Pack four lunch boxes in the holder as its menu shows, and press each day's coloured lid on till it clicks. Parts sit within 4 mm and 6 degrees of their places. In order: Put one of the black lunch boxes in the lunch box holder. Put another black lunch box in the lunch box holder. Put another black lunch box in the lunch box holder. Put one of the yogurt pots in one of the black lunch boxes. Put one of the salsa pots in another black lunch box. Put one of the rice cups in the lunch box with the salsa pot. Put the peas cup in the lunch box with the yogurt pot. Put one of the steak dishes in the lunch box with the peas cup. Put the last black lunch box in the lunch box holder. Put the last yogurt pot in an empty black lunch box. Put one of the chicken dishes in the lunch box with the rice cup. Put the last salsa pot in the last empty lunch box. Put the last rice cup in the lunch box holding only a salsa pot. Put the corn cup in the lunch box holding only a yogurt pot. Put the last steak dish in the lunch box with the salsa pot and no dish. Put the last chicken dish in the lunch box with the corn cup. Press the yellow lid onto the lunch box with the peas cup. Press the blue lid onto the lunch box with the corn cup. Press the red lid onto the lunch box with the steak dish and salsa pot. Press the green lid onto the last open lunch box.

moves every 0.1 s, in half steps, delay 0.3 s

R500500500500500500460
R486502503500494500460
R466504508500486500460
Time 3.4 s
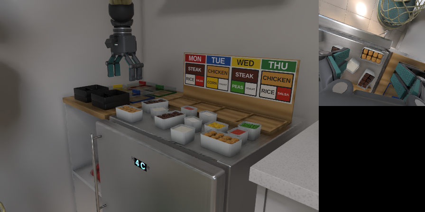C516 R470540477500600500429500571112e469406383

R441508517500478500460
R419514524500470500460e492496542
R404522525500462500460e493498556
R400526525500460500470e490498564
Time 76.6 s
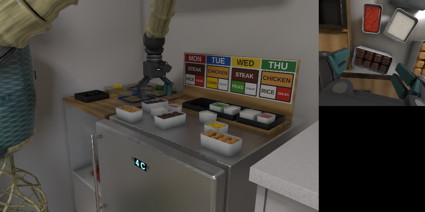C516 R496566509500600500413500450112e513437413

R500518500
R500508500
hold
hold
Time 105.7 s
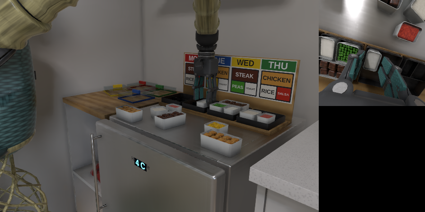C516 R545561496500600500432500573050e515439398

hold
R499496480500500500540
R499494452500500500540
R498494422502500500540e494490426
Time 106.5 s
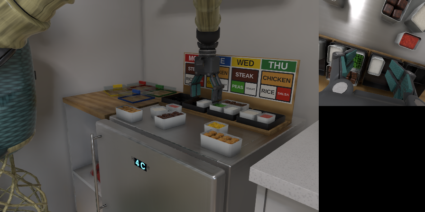C516 R545559486500600500432500573095e514437389

R498504390e479508401
R498506390e476512398
R498508392e472516398
R498510392e470522396
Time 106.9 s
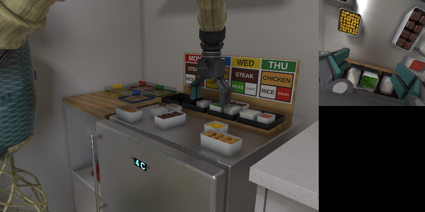C516 R544559463500600500432500573112e511437366

R498510392e468528398
R498512398
R497514406
R498512424498502500500
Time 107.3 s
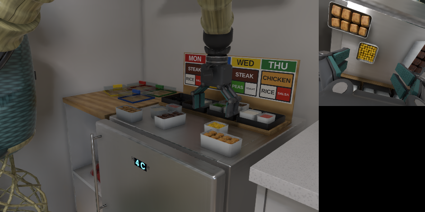C516 R544561442500600501432500573112e505441344

R499510440e475526445
R498508460
R499506476
R501500490
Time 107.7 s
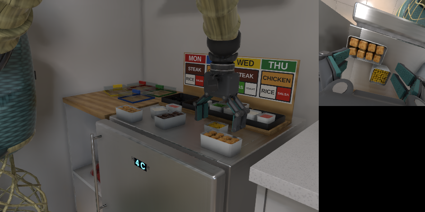C516 R543564420500600501432499574112e497447325

R500500496
hold
hold
hold
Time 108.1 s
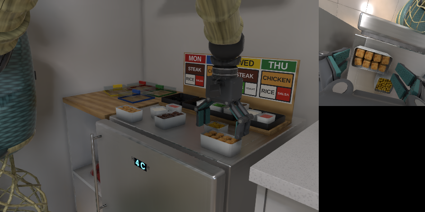C516 R543565414500600500432500574112e494450319

R498498502
hold
hold
R498506502
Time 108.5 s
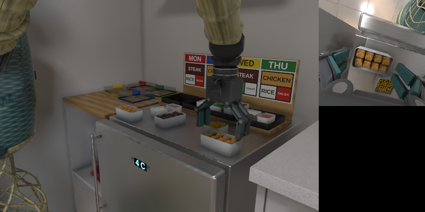C516 R543565413500600500433500574112e494450319

R498514504
R498524504
R500528502e512512505
R500524500
